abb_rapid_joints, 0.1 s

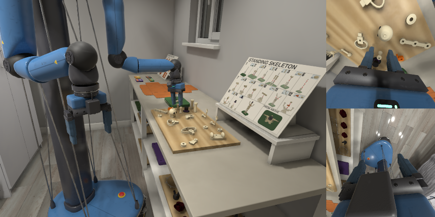R joints 5 -20 125 0 -105 18, 306 -235 193, -1 0 -100, -38 -92 0, 94. L joints 42 -8 97 4 -84 34, 331 422 95, 12 1 -99, -97 23 -11, 39. Torso joints 821. Base. Camera 709 -600 466, -39 85 -35, 90 43 2
T_ROB_R: MoveAbsJ [4.7,-19.9,124.7,-0.2,-105.2,17.8], vmax, fine, tool0;
T_ROB_R: g_MoveTo 94.0;
T_ROB_L: MoveAbsJ [42.4,-7.8,96.7,4.3,-83.8,34.4], vmax, fine, tool0;
T_ROB_L: g_MoveTo 38.5;
Set_torso [820.6];
Set_base [0.0,0.0,0.0];

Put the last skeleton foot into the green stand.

T_ROB_L: MoveAbsJ [33.2,-6.3,96.4,-1.0,-86.5,28.6], vmax, fine, tool0;
Set_base [0.0,0.1,0.0];
